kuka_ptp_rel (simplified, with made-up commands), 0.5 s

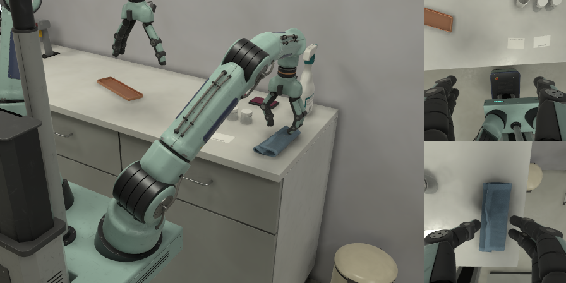R joints 4 39 7 65 -52 93 71, 694 -315 74, 0 0 -100, -5 -100 0, 57, tips 0 -41 177, 15 39 178, -15 39 178. L joints -25 17 2 78 -57 116 79, 513 140 285, 0 0 -100, 0 -100 0, 152, tips 0 92 177, 15 -91 178, -15 -91 178. Torso joints 438. Camera -684 -843 766, 77 44 -46, 51 -86 2

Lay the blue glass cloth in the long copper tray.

R: PTP_REL {A1 0.55, A2 -2.37, A3 0.00, A4 3.30, A5 0.51, A6 -1.45, A7 0.59}
R: GRIP(58.0)
L: PTP_REL {A1 -0.81, A2 1.36, A3 0.57, A4 0.17, A5 1.15, A6 -2.49, A7 3.10}
L: SET_thumb({thumb_x 0.0, thumb_y -4.2, thumb_z 1.0})
L: SET_index({index_x 0.0, index_y 3.2, index_z 1.1})
L: SET_middle({middle_x 0.0, middle_y 3.2, middle_z 1.1})
